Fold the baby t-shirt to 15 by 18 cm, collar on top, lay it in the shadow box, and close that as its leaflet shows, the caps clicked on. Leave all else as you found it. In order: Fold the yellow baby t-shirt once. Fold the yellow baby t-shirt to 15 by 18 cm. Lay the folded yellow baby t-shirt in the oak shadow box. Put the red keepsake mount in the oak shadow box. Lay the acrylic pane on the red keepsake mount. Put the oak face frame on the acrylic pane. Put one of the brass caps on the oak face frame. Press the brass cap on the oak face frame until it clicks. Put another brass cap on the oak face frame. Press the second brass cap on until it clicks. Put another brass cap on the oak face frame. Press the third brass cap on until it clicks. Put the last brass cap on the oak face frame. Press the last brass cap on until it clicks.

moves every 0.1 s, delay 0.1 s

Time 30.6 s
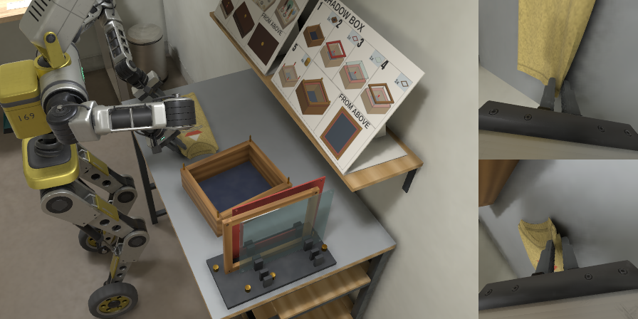C546 R454784535554582518422557474010e463697481 L431784604554582518422557474014e374708654

hold
hold
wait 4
R498497499 L497496499
R494493498 L493491498
R491487497 L490486497
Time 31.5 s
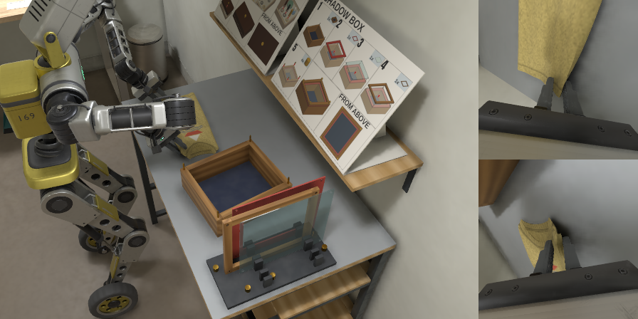C546 R453783535554582518422557474018e463696481 L430782604554582518422557474018e372707654

R489482496e498487502 L490482496500500500503
R489479495 L493487497
R489478496 L497495499
R493486498
R498495499
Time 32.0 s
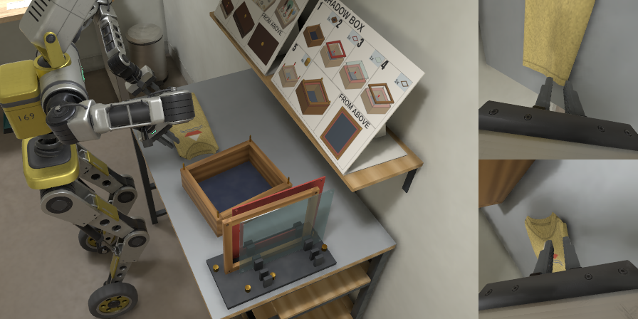C546 R447773533554582518422557474018e462689481 L426777603554582518422557474021e370706655

hold
hold
hold
hold
R501498501499498500500 L504497500501502503503
R501496501497495500505 L507493501501505506506
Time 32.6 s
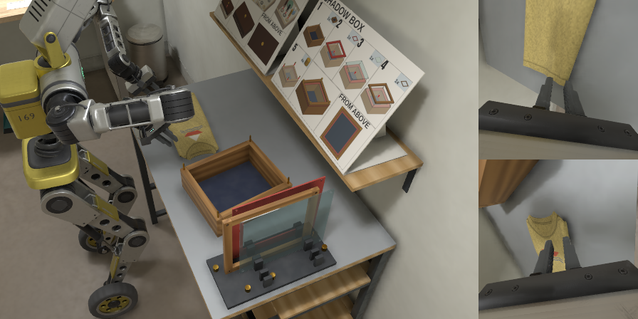C546 R447772533554582518422557472018e462689481 L427776603553583518421556475023e371705655

R502494502494491500500 L511489502501509509500
R501493503492488500503 L513487503501511511504e506475497
R502492503492488500500 L515486503502512512500e509477496
R502493503492488500504 L515487502502512512504e511480495
R501493504492488500500 L513490502501511512500
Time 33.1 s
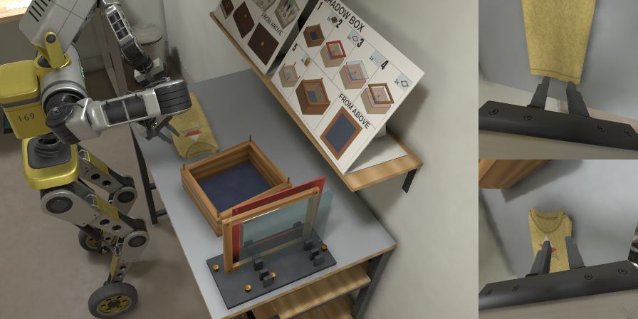C546 R448768534550585518431551450030e460681480 L434769604538592512408539494035e375694653

R500494504492488501503 L513492502501512512503
R500495504492488501500 L513495501501514510500
R500496504492487500503 L513496501500515508500
R499497505492487500500 L513497500499515508500
R499498505493488500504e494489508 L513497499498515508505
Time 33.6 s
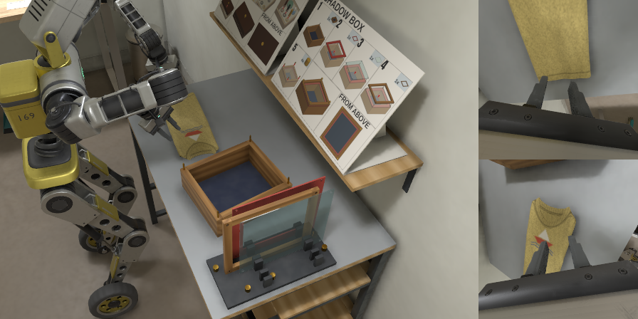C546 R448765537545588516445541427036e458674482 L441766604523597505404521519038e381689650

R499499505493487499500e494490508 L513498498498516507500
R498499506493487499503 L513498498499516507500
R498499507493487499500 L513497498499515507500
R498498507494487499503 L513498497499515507505
R497499507494487500500 L513498496499516507500
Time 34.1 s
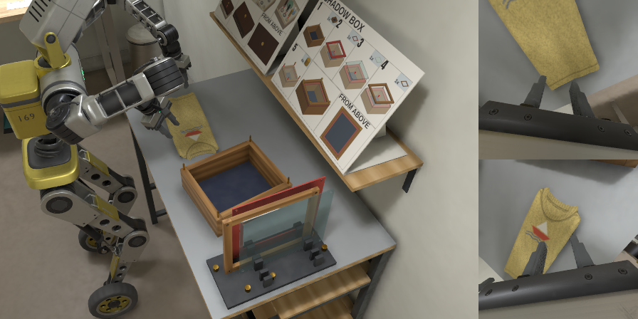C546 R447765540543589515466531411046e455670487 L449765603509600497412509546048e389689646

R497499508494487500503 L513498495499516507503
R498499509493487499500 L512499494499515507500
R497499510493487499504 L511499494499515507500
R497500511494487499500 L511499493499515507500e521501484
R497500511494487499503 L511499492498515507505
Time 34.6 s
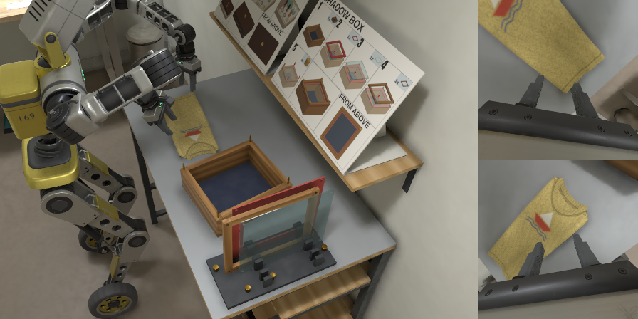C546 R446764546540591514490519402053e453667492 L455764600494600495429499570051e399690638

R497500512494487499500 L511500491498515507500
R497501514494488499500 L511501490498515506503
R496503517494488500500e494499518 L511503485497513504500
R496506521495489500505e494502521 L512506480497512503500
R496508524496489500500 L513510475497512503500
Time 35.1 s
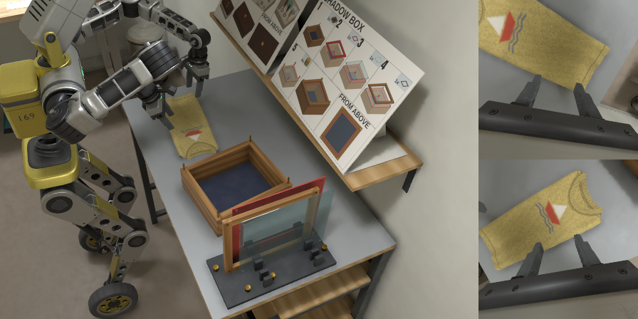C546 R444766555538592513514508401061e451667502 L462765592482598493450496587059e410694628

R496510526495489500500 L514511472497511503504
R496510525496490499500 L512511473497510502500
R496509522497492500503 L509510476497509501500
R498507516498494500500 L507508482498506501500
R499505511498496500500 L505505488499504501500
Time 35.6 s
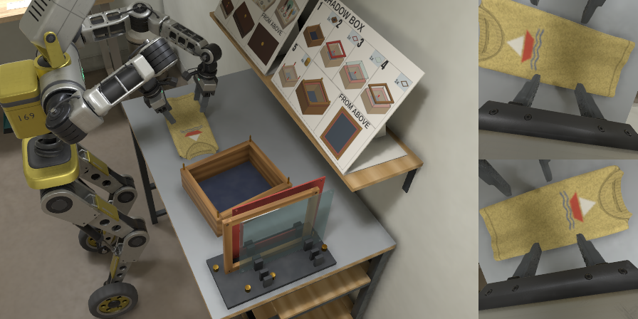C546 R442771567536593512530501405064e449673512 L467771578476597492466499594063e418701615

R499502506 L502502494
hold
hold
L501500500
hold
hold
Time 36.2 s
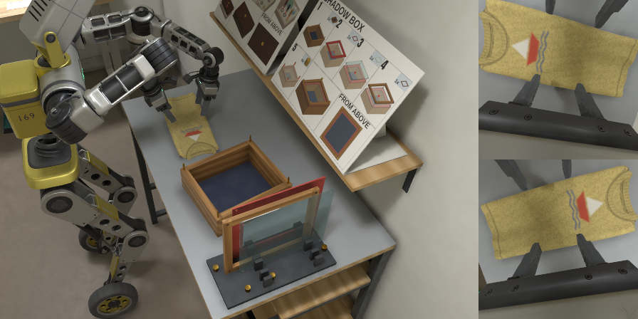C546 R442771568536593512532500405064e448673514 L468771577476597492468500595063e419701613

R501502500 L499503500
R502506500500500500497 L499506500
R502509500 L498509500
R502511501 L498511500500500500497
R501512501 L498512500
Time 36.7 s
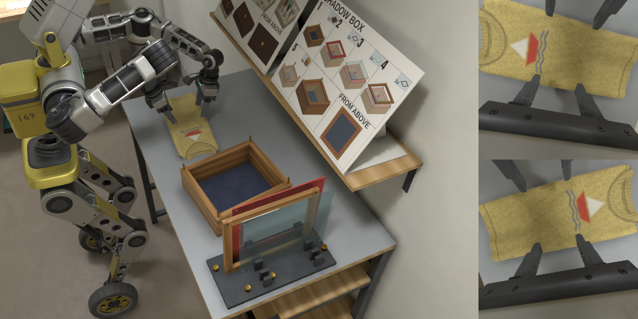C546 R443774568536593512531500405061e449676515 L467774577476597492468500595061e419703613

R501512501 L498512499
R502511500 L499512499
R501512500500500500497e504512501 L499512499
R501512500e506515499 L499513500
R501512500e506514498 L500512500500500500497
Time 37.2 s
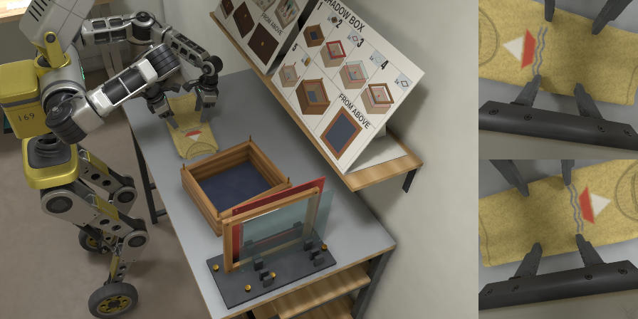C546 R443781569536593512532500405058e450682516 L466781576475597492468500595060e419707613

R500510501e505514499 L500510500
R500508500e504513499 L500509500
R500506500e503509499 L500507500
R500504500 L500504500
R500502500
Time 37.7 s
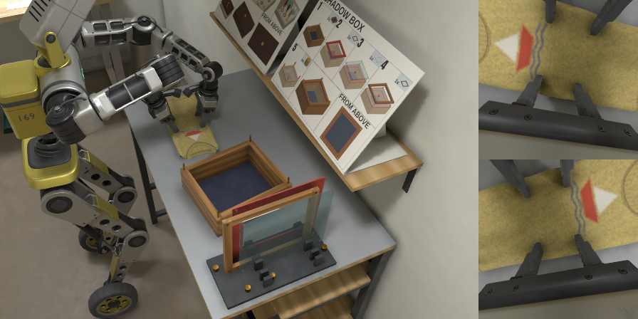C546 R444785569536593512532500405058e452688515 L466786576475597492468500595057e419710612

R500502500 L500502501
hold
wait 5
R500501500500500500493 L500502500500500500495
hold
hold
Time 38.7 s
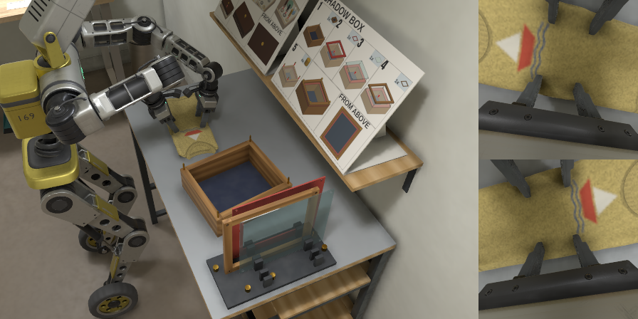C546 R444786569536593512531500405051e452688515 L467786576476597492468500595052e419710612

hold
R500502500500500500494 L500502501500500500493
hold
hold
hold
R500501500500500500494 L500501501500500500494
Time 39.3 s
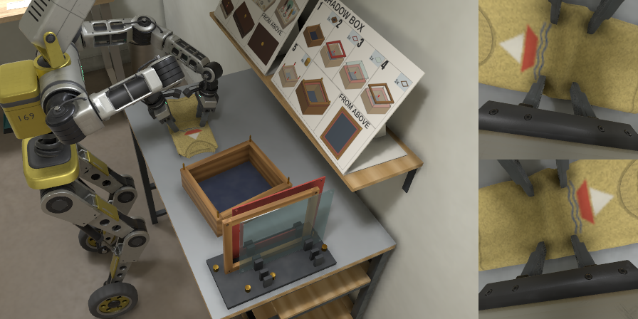C546 R444786569536592512531500405045e452688515 L467786576476597492468500595045e419710612

hold
hold
hold
R500502500500500501493 L500502500500500501494
hold
hold
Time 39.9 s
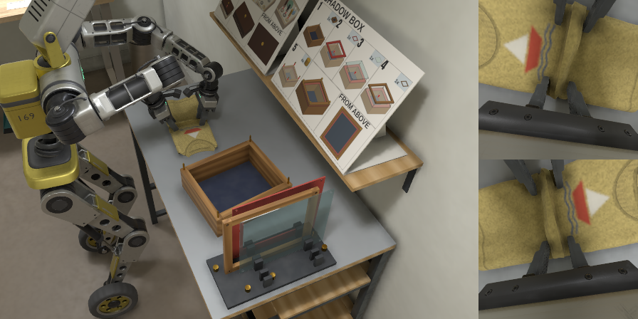C546 R444786569536593512531500405033e452688515 L467786576475597492468500595033e419710612

hold
R500501500500500500495 L499502500500500500494
hold
hold
hold
R500502500500500500493 L500502501500500500494
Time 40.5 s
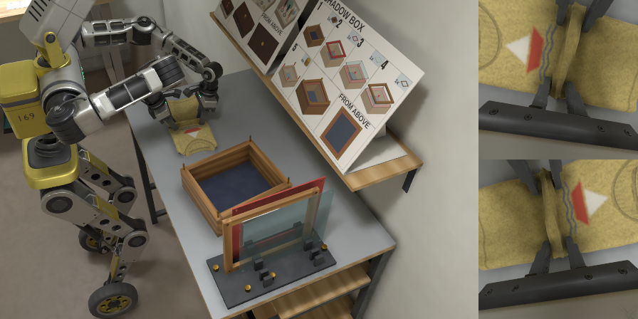C546 R444786569536592512531500405028e452688515 L467786576476597492468500595027e419710612

hold
hold
L499502500
R500502500500500500494 L499502500500500500493
hold
hold
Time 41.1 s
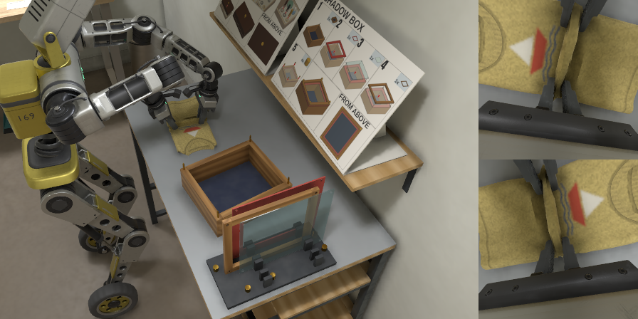C546 R444786569536592512531500405016e452688515 L466786576476597492468500595015e419710612

hold
R500502500500499501492 L500502501500500501493
hold
L500502500
hold
R500501499499500500495
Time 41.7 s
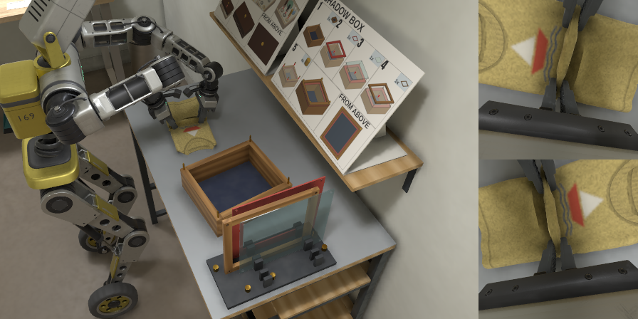C546 R444786569536592513532501405010e452688515 L467786576475597492469500595009e419710612

R500501499499500500495
R500502500500500500500
hold
hold
hold
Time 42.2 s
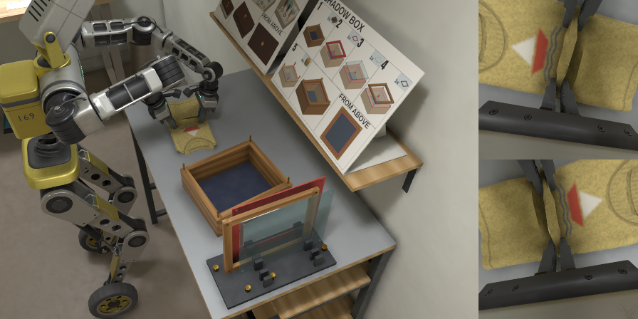C546 R444786569536592512532500405008e452688515 L467786576475597492469500595009e419710612

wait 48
R500498499 L500498500
R500494499 L500494499
R501488498 L501488498
R501484497 L501484497
R501484496 L501483497
R501484496 L501484497
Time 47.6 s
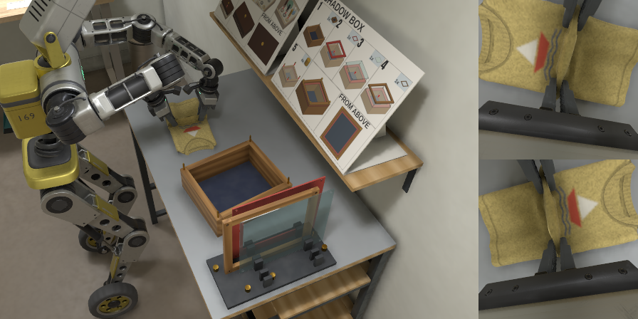C546 R444780568536592512532500405008e453683512 L467780575475597492469500595008e419706612

R501484496 L502484495
R501484495 L502484494e502488497
R501484493 L501484494
R501485493 L501485493
R502485493 L502485492
